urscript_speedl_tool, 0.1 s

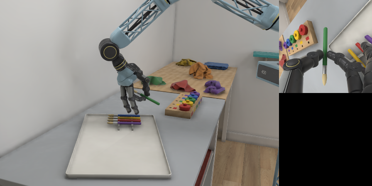R 36 381 1411, 58 77 27, -57 61 -55, 5, tips 0 -16 175, 30 95 176, 0 12 178, -30 94 176. Base. Camera 510, 1 25 97, 100 -4 0

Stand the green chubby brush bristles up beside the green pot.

speedl(in_tool([-0.080, -0.144, 0.100, 0.16, -0.22, 1.20]), a=5)
rq_move(255)
set_thumb([0.000, 0.000, 0.000])
set_index([0.000, 0.000, 0.000])
set_middle([0.000, 0.000, 0.000])
set_ring([0.000, 0.000, 0.000])
set_base([0.000, 0.000, 0.00])
